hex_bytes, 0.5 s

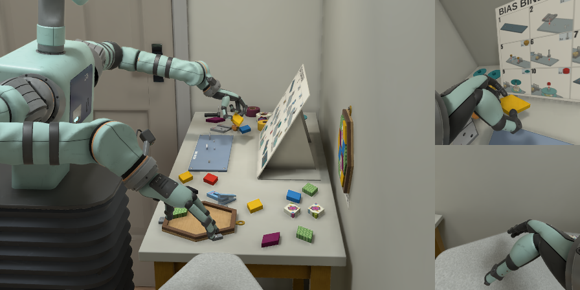R -57 502 1003, 25 91 33, 80 0 -60, 81, tips 13 -10 103, 18 89 104, 3 90 105. L 53 622 1999, 27 88 -40, -82 -1 -57, 20, tips 14 -16 91, 14 -60 92, 5 -37 54. Base. Camera 705, -1 34 94, 100 2 0

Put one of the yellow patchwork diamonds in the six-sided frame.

800800800800800800000800800800800800800800800800BADB3DA0C5E17F7BE8EFE8008008008008008008007F37F4800800800
